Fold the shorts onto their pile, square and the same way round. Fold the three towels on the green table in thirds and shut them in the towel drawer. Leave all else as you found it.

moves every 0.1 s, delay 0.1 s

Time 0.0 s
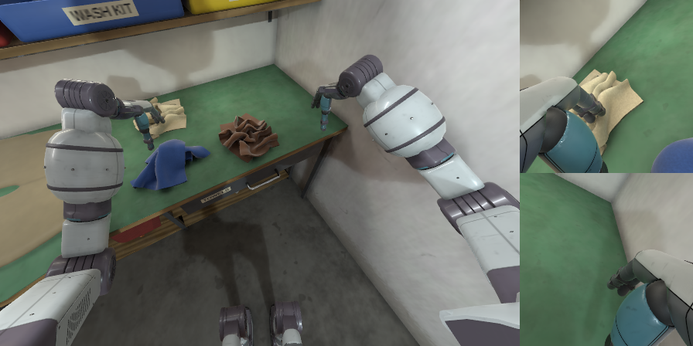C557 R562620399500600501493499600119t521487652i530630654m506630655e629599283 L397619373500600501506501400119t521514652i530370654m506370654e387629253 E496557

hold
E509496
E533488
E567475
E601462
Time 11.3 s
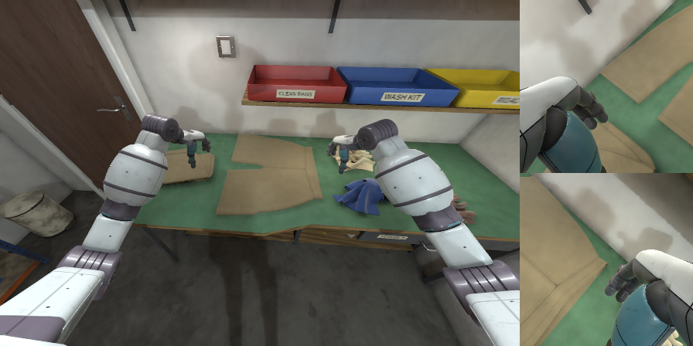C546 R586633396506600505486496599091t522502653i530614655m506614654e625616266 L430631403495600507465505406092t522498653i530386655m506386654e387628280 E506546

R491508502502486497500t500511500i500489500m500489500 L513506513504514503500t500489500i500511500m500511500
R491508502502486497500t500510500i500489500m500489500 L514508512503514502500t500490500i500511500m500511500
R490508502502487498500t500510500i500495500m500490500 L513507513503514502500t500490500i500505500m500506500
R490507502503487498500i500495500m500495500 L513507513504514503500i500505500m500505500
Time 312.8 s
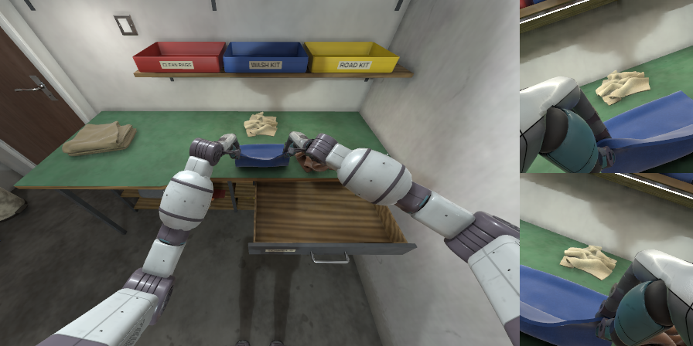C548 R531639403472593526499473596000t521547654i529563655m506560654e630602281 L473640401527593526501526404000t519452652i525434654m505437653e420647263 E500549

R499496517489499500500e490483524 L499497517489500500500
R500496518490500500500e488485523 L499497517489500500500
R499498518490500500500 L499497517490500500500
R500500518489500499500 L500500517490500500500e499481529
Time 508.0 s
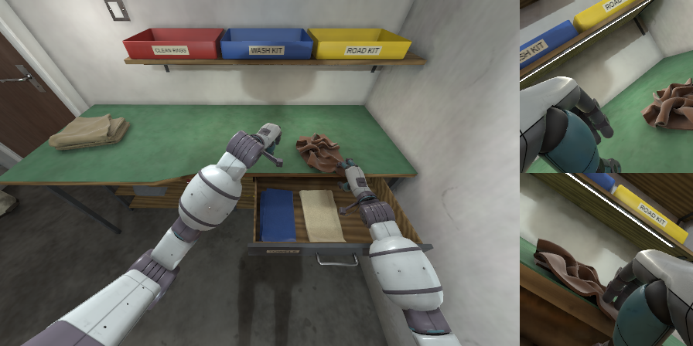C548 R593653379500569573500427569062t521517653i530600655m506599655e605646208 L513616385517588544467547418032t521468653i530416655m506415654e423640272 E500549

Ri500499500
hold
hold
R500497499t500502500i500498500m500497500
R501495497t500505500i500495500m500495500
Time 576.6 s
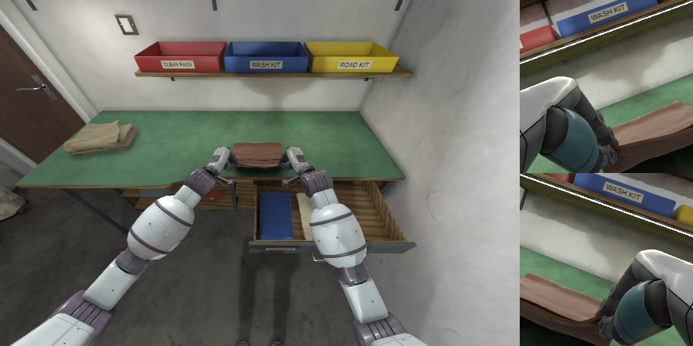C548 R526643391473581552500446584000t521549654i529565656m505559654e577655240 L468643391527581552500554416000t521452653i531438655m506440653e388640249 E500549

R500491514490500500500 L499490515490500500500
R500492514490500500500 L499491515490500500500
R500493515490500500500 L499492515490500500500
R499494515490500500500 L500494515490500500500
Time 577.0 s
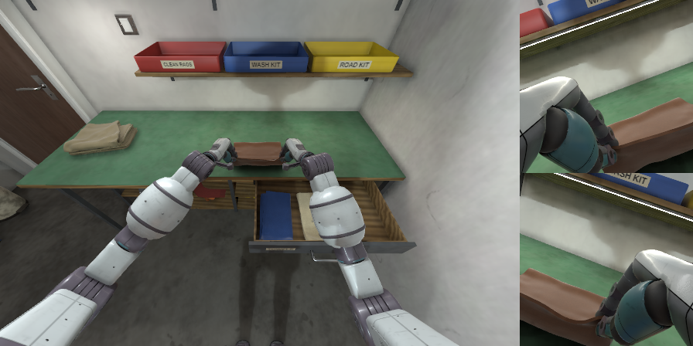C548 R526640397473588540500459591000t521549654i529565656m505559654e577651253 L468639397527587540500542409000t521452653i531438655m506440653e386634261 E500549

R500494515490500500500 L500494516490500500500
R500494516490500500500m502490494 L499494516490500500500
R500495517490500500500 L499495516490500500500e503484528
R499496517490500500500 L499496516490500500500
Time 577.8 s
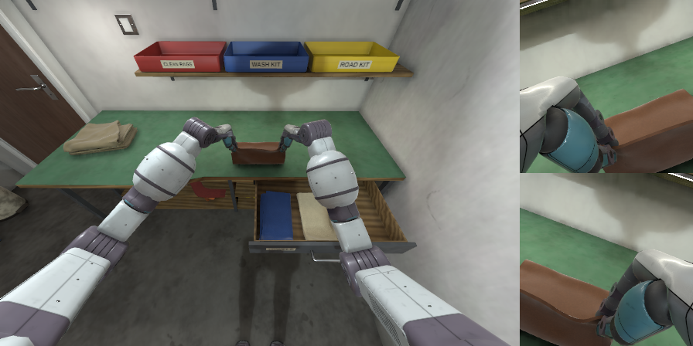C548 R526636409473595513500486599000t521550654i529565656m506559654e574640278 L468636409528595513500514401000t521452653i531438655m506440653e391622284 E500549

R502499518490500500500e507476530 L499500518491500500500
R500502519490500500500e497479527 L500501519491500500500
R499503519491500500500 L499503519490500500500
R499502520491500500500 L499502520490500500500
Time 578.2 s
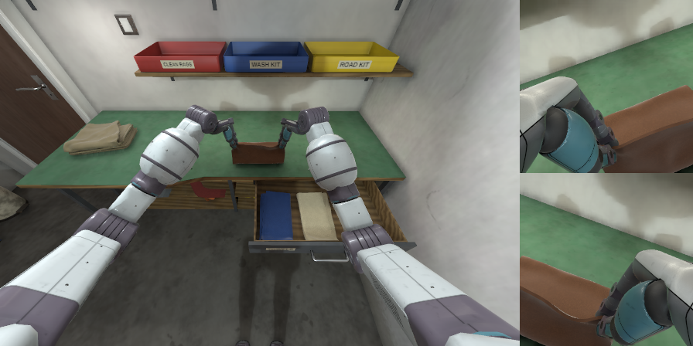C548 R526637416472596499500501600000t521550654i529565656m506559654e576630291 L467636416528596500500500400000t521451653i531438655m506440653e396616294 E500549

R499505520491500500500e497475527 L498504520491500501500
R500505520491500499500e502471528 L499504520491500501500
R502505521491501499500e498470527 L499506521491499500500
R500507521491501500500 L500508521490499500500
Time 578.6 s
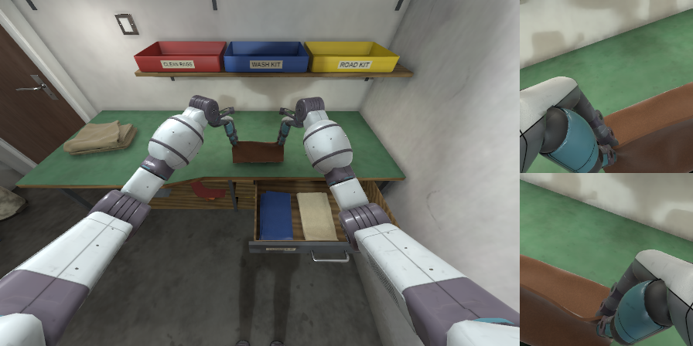C548 R525639424473595485500515599000t521550654i529565656m506559654e574619302 L467638424528595486500485401000t521451653i531438655m506440653e404609304 E500549

R499511522491500500500 L499512522491500500500
R499514522491500500500 L499514522491500501500
R500516522492501500500 L499517522492500501500
R500517520493501500500 L500516521493500501500
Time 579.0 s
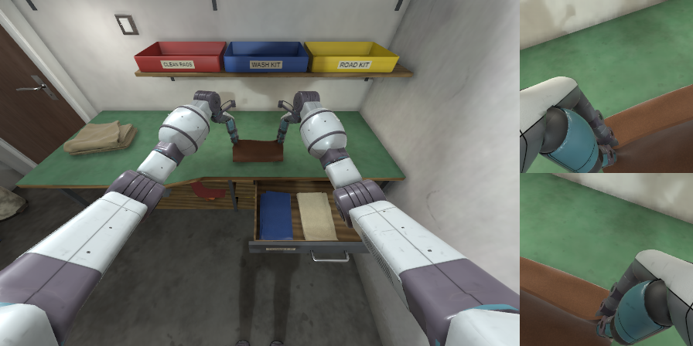C548 R525643433473592472500529596000t521550654i529565656m506560654e568607314 L467643433528592472500471404000t521451653i531439655m506440653e415599315 E500549

R500517517495500499500 L500517517495500501500
R500515514497500499500 L500515514497499501500
R500512511498500499500 L499513510498499501500
R500509508 L499509507
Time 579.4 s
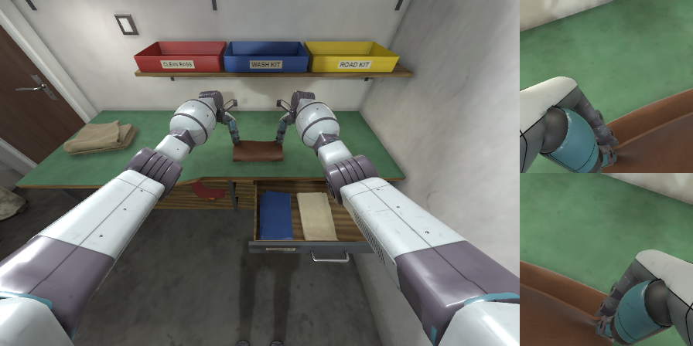C548 R525650439472589463500539592000t521550654i529565656m506560654e559592322 L467650440528589463500462408000t521451653i531439655m506440653e429588324 E500549

L499505504500500500500
hold
L500499501
hold
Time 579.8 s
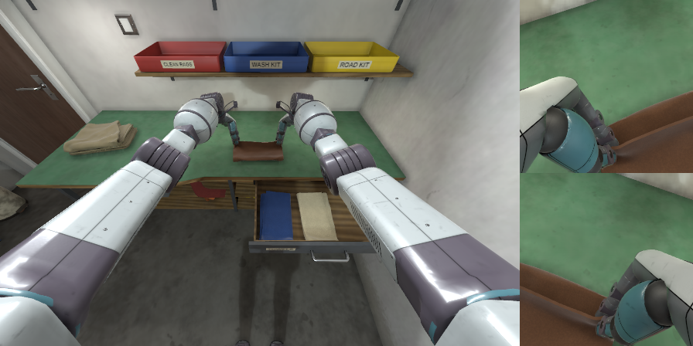C548 R525653441473588462500539592000t521550654i529565656m506560654e556587325 L467652442528588462500460408000t521451653i531439655m506440653e434583326 E500549

R500501500
hold
hold
hold
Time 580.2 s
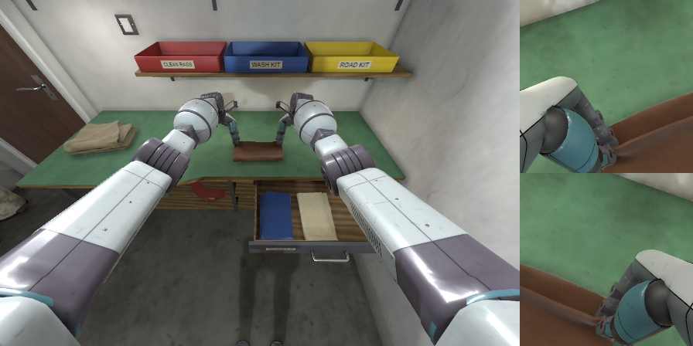C548 R525653442473589462500539592000t521550654i529565656m506560654e556588325 L467652442528588463500461408000t521451653i531439655m506440653e434584326 E500549

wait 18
R500500502501500500500t504534485i499475489m501491495 L500500502501500501500t505471487i498521490m501506497
R500500503502500500500t502518492i500489495m500502498 L500500503503500501500t503486494i498507496m500496500
R500500505503500501500t501494498i500510500m500512499 L500500505504500500500t501508500i500489501m500482502
R500500505504501501500t500482500i500518499m501518501 L499501505505500500500t501518501i500479500m500483501
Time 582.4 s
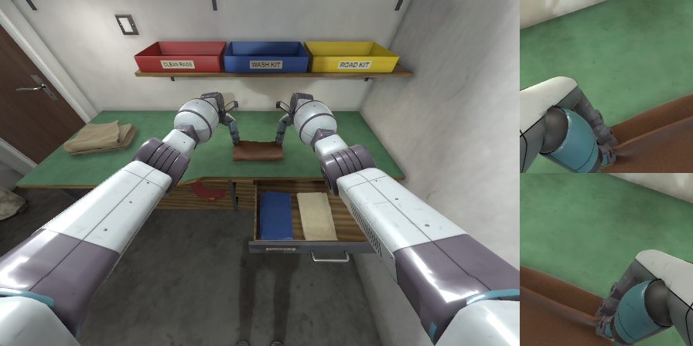C548 R525653442473589464500538593000t521550654i530566656m505560654e556588325 L467652443527589464500463407000t520450652i529437655m506439652e433584326 E500549

R500500505505501500500t500480500i499515498m501517500 L500499506505500500500t502520501i500478499m501482501
R500500505506500500500i500514499m500516501 L500500505505500500500t501514501m500488501
R500498505506500500500t500495500i500505500m500509500 L501498505505500500500t500505500i500495500m500493501
R500498505505500500500m500504501 L500498504506500500500
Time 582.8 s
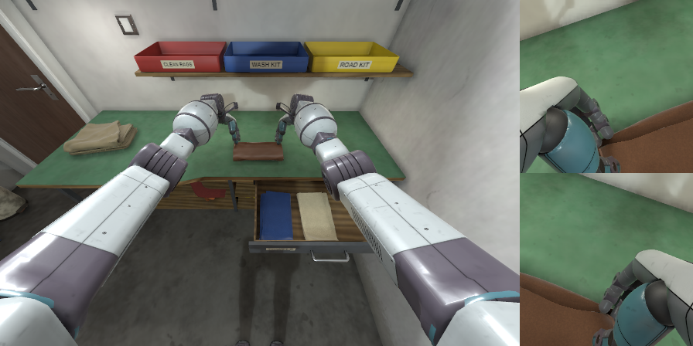C548 R525653445472591470500531595029t521532653i530582654m506580654e558591323 L466652446527592470500469405031t522468653i530415654m506419654e431587324 E500549

R500499504505500500500 L500498504506500500500t500499500
R500497504506500500500t500501500i500499500 L500499504505500500500i500501500
R500497504506500500500 L501497505505500500500i500501500
R500498505505500500500 L501497505505500500500
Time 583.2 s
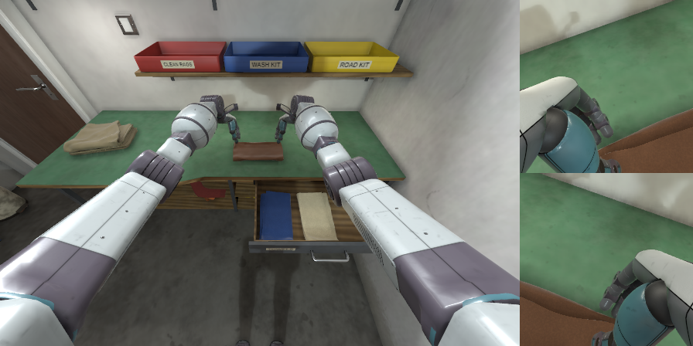C548 R525652447473594478501523597033t522531653i530585655m506584655e560596321 L467651448527594478500477403033t521469653i530415655m506416654e428591322 E500549

R500496506505500500500 L500496505505500500500
R500494506505500500500 L499495505505500500500
R500494504505500500500 L499494505506500500500
R500494503505500501500 L500494504506500500500
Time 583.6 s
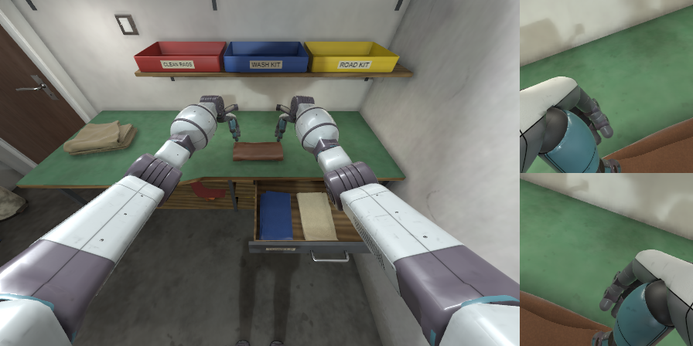C548 R525650450473595485500516599032t522532653i530584655m506584655e561598320 L467649450527595485500484401032t521468653i530416655m506416654e426593321 E500549

R500494502506500501500 L500493502505500500500
R500493501506500500500 L500493501505500500500
R500492499505500500500 L500492500505500500500
R500491499505500500500 L500491499505500499500e486507493
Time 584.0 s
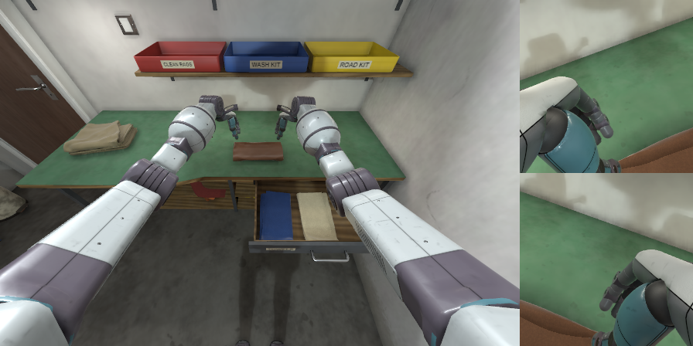C548 R525647451472596493500508600032t521532653i530584655m506584655e563602317 L466646452526596493500492400032t521468653i530416655m506416654e423596319 E500549

R500489500505500500500 L500489499506500499500
R499489499505500500500 L500489498506501500500
R500488499505500500500 L500489498505500500500
R500488498505500500500 L501487499505500500500
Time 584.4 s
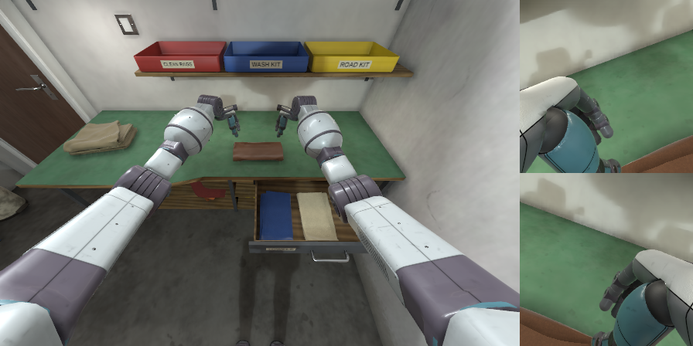C548 R525643451473596500500500600032t521532653i530584655m506584655e566606314 L467642451527596500500500400032t521468653i530416655m506416654e417599315 E500549

R500488498505500500500 L501488499504500500500
R500490498504500500500 L500490499504500500500
R500491500503500501500 L499492499503500500500
R500494500 L500494499502501499500
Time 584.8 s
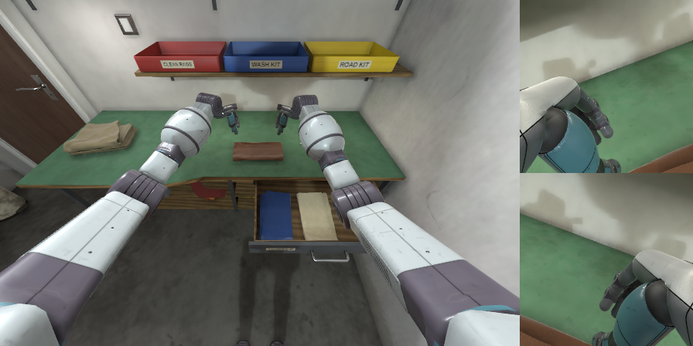C548 R525638451473596507501493600032t521532653i530584655m506584655e568610311 L466637451526596507500507400032t521468653i530416655m506416654e414601313 E500549

R500497500501500500500
L501499501500500500500
hold
L500499500
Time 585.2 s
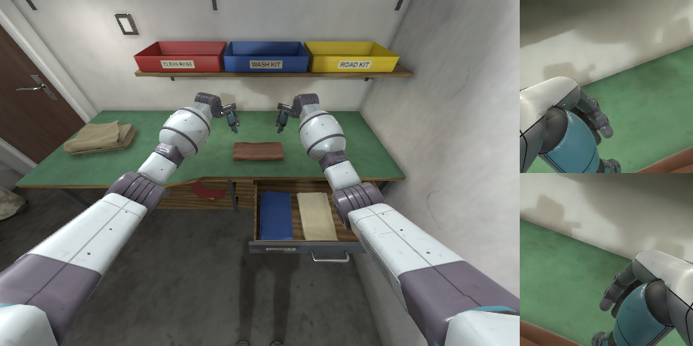C548 R525636451473596509501491600032t521532653i530584655m506584655e569610311 L467635451527596509500509400032t521468653i530416655m506416654e413602313 E500549

R500500500500499500500t500499500i500501500m500502500
R500499499500496499500t500495500i500505500m500505500 L497499497501500500500
R501499498501493499500t500492500i500508500m500508500 L495498495
R502498496501490498500t500489500i500511500m500510500 L491497492502500500500
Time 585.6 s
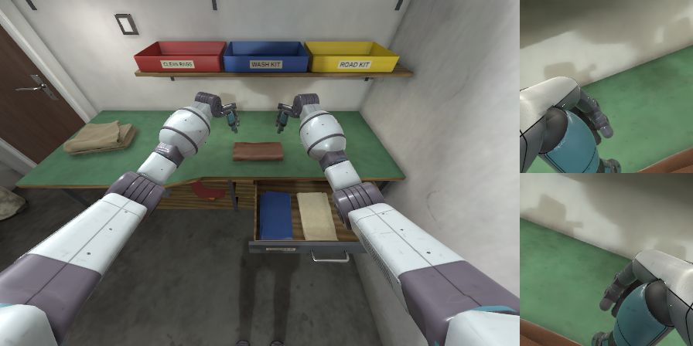C548 R525636450473596508498491600035t521531653i530585655m506586655e569610311 L466635451527596509500509400032t521468653i530416655m506416654e413602312 E500549

R502497495501488498500t500489500i500511500m500511500 L489496489502500499500
R501496495502486498500 L487497487502500499500
R501497495502486498500 L487496488502500500500
R502497495501486498500 L487497487502500500500
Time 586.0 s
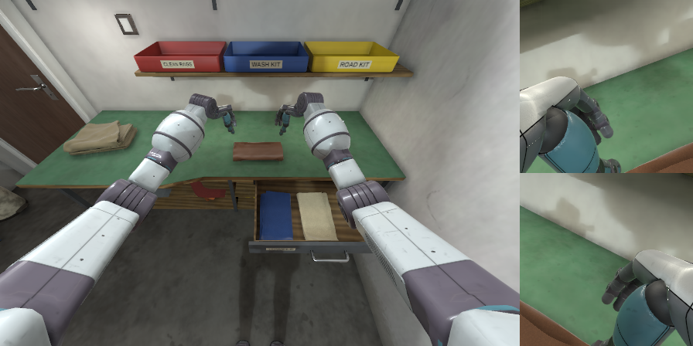C548 R526635448475597506481489598059t521518653i530598655m506598655e572608311 L462633447527595512500512401032t522468653i530416655m506416654e407605308 E500549

R502497494501486498500 L488496487502500500500
R501499494501486498500 L487497487502500500500
R500500494501486498500 L487496487502501499500
R500498494502486498500 L486495486503501500500
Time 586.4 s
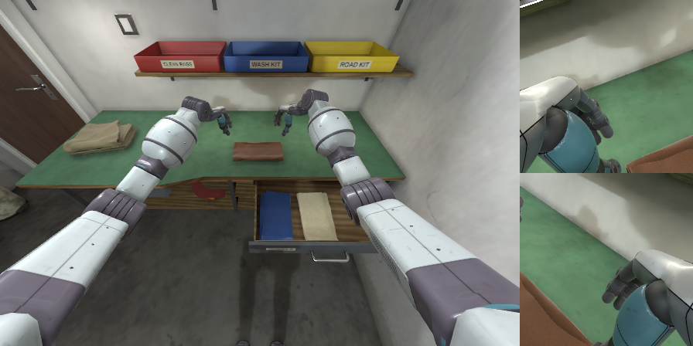C548 R527634446478597503461488591062t521517653i530599655m506600655e574606313 L457632441527595515500516401032t522468653i530416655m506416654e400609302 E500549

R500499493502486497500 L487496485503502502500
R500500493502486497500 L487497484504503503500
R500500493502486498500 L486496484504504503500
R499500492502486498500 L485496484504504503500
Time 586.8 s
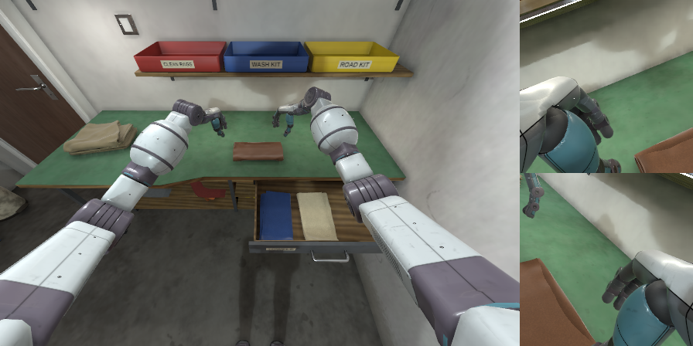C548 R527634443482598502442487581062t521517653i530599655m506600655e575604314 L451630435525595520497521402032t522468653i530416655m506416654e392611296 E500549

R499500492502486497500 L485496483504504503500
R499500492502486497500 L486497483504504503500e477498482
R500500492502486497500 L485497482504504503500
R499499492503486497500 L485495482504504502500
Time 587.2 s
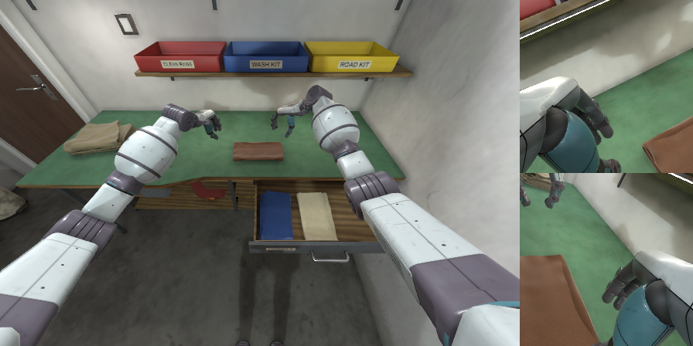C548 R526634440485599502427488567062t521517653i530599655m506600655e576602315 L445629428522594525491527404032t522468653i530416655m506416654e383612288 E500549

R499500492502486498500 L485497481504504503500
R499501493502487498500 L485496482504504503500
R499499493502487497500 L485496481504504503500
R499500493502486498500 L486496481504502503500
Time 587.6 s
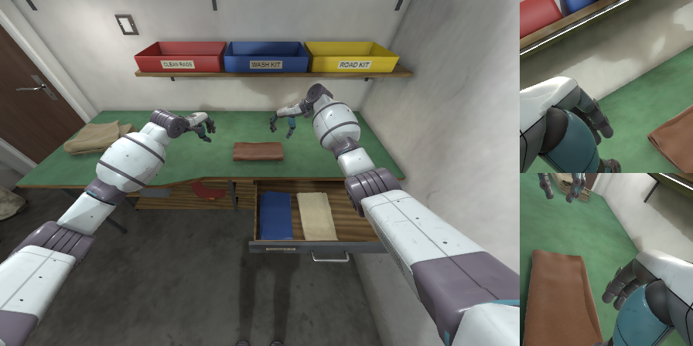C548 R526634437488599504414488550062t521517653i530599655m506600655e576600316 L438627421519594530484533407032t522468653i530416655m506416654e373611280 E500549

R499499494501485499500 L486497480503500503500
R500501495500486500500 L486496480503498502500
R500501495499486500500 L485496480503497503500
R499502495499486500500 L486497479503498503500
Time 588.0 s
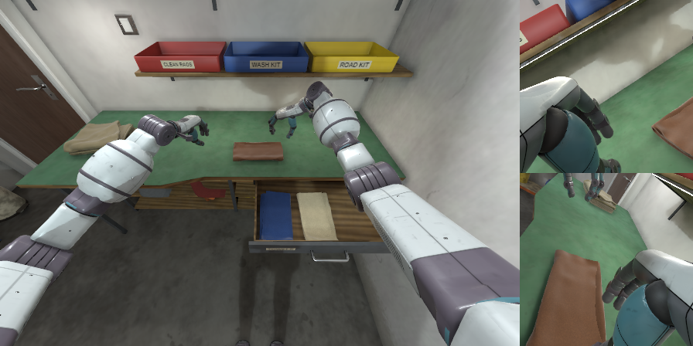C548 R526634434490599504405489530062t521517653i530599655m506600655e575596319 L432625413515592535482537409032t521468653i530416655m506416654e366611271 E500549

R498501496500486500500 L486495479503498503500
R498502496499487500500 L487496480503498502500
R499501497499489499500 L489497482502498502500
R500500498500492499500 L492498487501498502500
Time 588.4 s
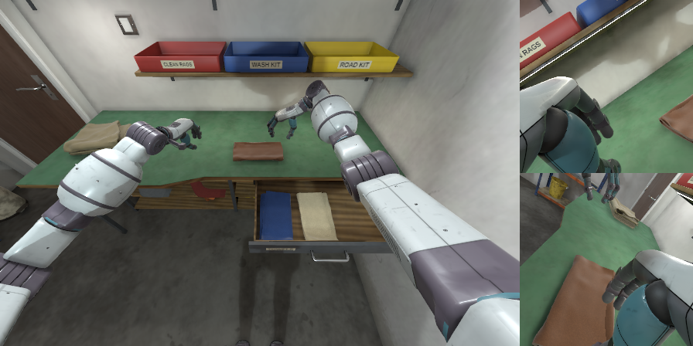C548 R525635432489599501401489511062t521517653i530599655m506600655e570589323 L426623404510591540484541410032t521468653i530416655m506416654e360611261 E500549

R500501498500494500500 L495498491501499501500
L498500495
hold
hold
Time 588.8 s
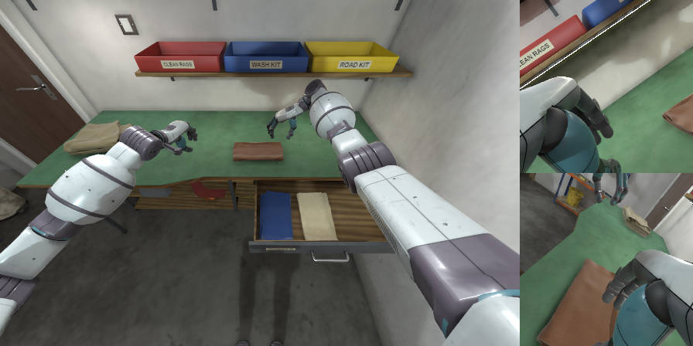C548 R525635431489599500401489501062t521517653i530599655m506600655e568585325 L423622400508590542485543411032t522468653i530416655m506416654e357610256 E500549

hold
R500502500 L500501500
R500511499499500500500e498510501 L500510500499500501500e504512500
R500523498e497528501 L500521499e508529499
R500531498e497542500 L500530499499500500500e510540498
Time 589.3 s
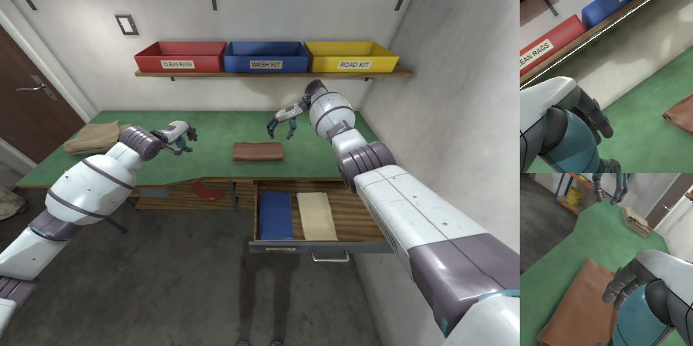C548 R525636431489599500401489502062t521517653i530599655m506600655e567585325 L423623399507591542484542411032t521468653i530416655m506416654e358611256 E500549

R500525501e497540501 L500525501e510540499
R499515503e497532502 L500516502e509535501
R499508501e498529503 L500510500501500500500e508532503
R500500501501500499500e499522502 L500501501e506524504
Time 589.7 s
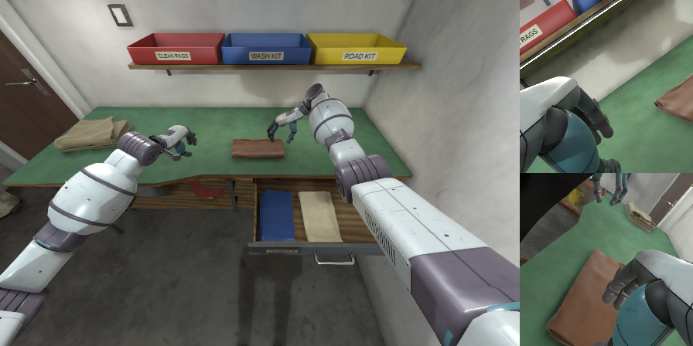C548 R525637425489599499401489502062t521517653i530599655m506600655e566591320 L423624394508591541484541410032t522468653i530416655m506416654e362617250 E500549

R500495501e499509502 L500497501501500500500
L500496501
hold
hold
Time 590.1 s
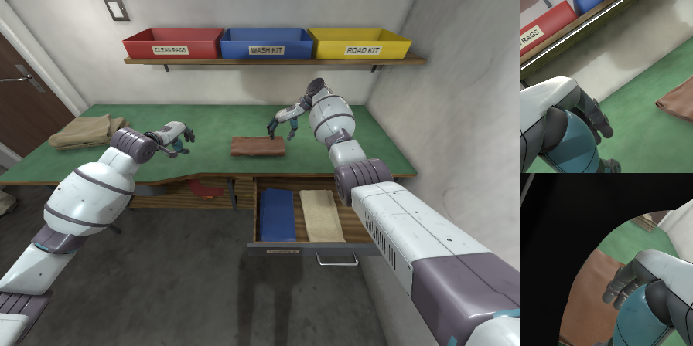C548 R525631424489599500401489502062t521517653i530599655m506600655e566592318 L423619393508590542484543411032t522468653i530416655m506416654e364618250 E500549

R500510501
R501517501
R501521500
R500520500
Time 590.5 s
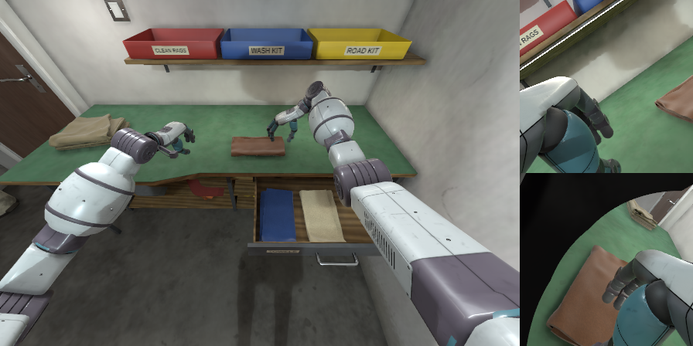C548 R525635424489599500401489502062t521517653i530599655m506600655e565593318 L423620393507591542484542411032t522468653i530416655m506416654e364618250 E500549

R500521499
R500519500
R500512500
hold
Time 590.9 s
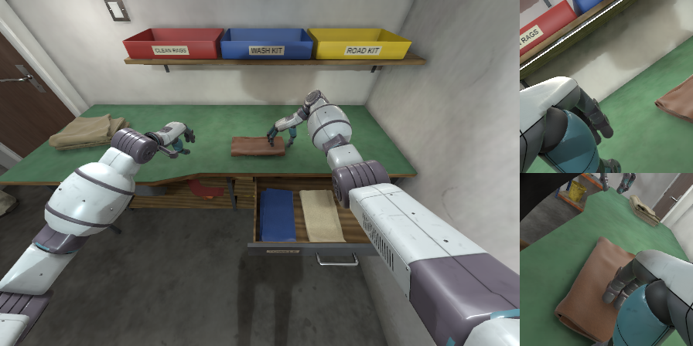C548 R525644424489599500401489502062t521517653i530599655m506600655e564594318 L423620393507591542484542411032t522468653i530416655m506416654e364618250 E500549

hold
R500502500500500500500
hold
R500502500m499500500
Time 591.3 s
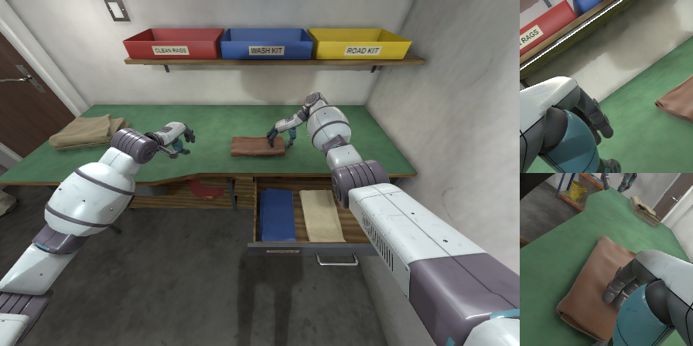C548 R525645424489599500401489501062t521517653i530599655m506599655e564594318 L423620393508591542484542411032t522468653i530416655m506416654e364618250 E500549

R499503500
R499504500
hold
hold
Ri500501500
hold
R500504500m500501500
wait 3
R499505500
R499504500500500499500
R499504500500500498500
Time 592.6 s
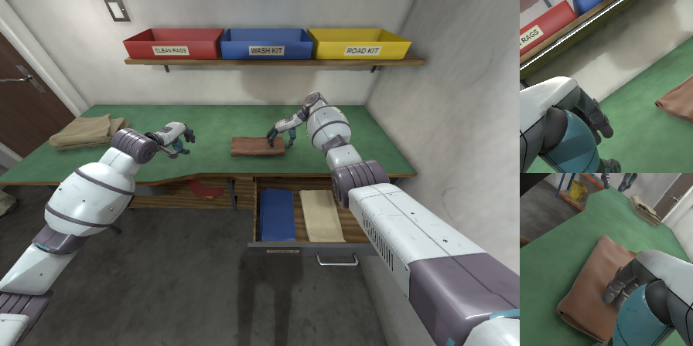C548 R525645424490599500401490501062t521517653i530599655m506599654e564594318 L423620393508591542484542411032t522468653i530416655m506416654e364618250 E500549

hold
R500504500
Rm500501501
hold
hold
